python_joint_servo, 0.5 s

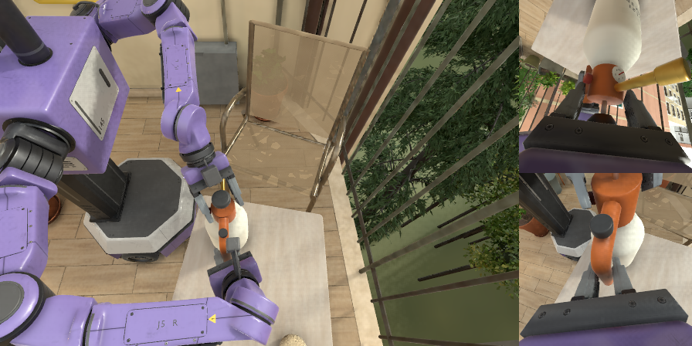R joints 119 70 48 78 105 117 -151, 459 -386 731, -27 65 -71, 92 38 0, 26. L joints 113 -15 78 72 -69 -52 46, 459 -301 797, 32 -56 -76, 87 50 0, 68. Torso joints 481. Camera 517 -534 1356, 4 50 -86, 100 -4 3
right.servo_j([2.079, 1.216, 0.844, 1.353, 1.838, 2.046, -2.640])
right.gripper.move(0.026)
left.servo_j([1.972, -0.268, 1.360, 1.249, -1.211, -0.904, 0.798])
left.gripper.move(0.068)
torso.move(0.481)

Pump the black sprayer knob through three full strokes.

right.servo_j([2.078, 1.215, 0.843, 1.352, 1.837, 2.046, -2.642])
right.gripper.move(0.000)
left.servo_j([2.047, -0.235, 1.381, 1.308, -1.281, -0.867, 0.918])
